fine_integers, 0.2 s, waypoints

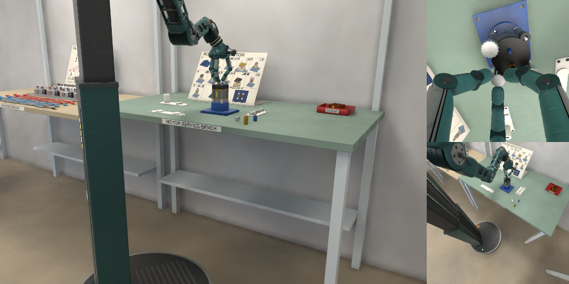R 465 359 1005, 0 0 -100, -99 15 0, 20, tips 0 -18 151, 16 9 151, -16 9 152. Base. Camera -227 -1204 1166, 38 89 -26, 92 -39 0
46481,35941,100485,20427,-23840,-54,2006,0,-1795,15091,1581,913,15106,-1628,940,15155,0,0,0

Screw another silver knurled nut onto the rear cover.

46518,35865,100303,25927,-17734,-48,2010,0,-1922,15131,1619,898,15122,-1676,960,15198,-6,-2,1
